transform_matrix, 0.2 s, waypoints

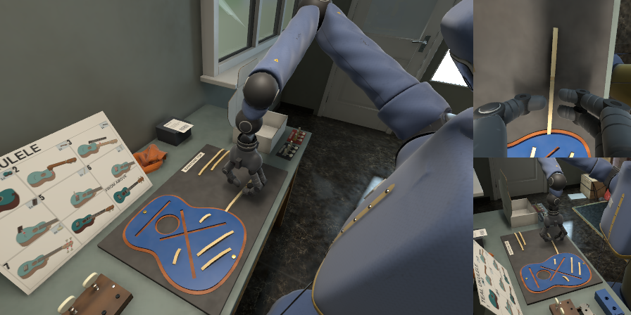R 502 19 46, -1 1 -100, -99 -15 0, 18, tips 0 -21 159, 15 19 160, -15 20 161. Base. Camera 171 483 625, 49 -62 -62, -76 -65 6
matrix: 0.150 -0.989 -0.006 0.502 -0.989 -0.150 0.007 0.019 -0.008 0.005 -1.000 0.046; gripper: 0.018; thumb: 0.000 -0.021 0.159; index: 0.015 0.019 0.160; middle: -0.015 0.020 0.161
base: 0.000 0.000 0.000

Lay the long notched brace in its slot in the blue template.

matrix: 0.152 -0.988 -0.003 0.504 -0.988 -0.152 0.003 0.017 -0.003 0.002 -1.000 0.046
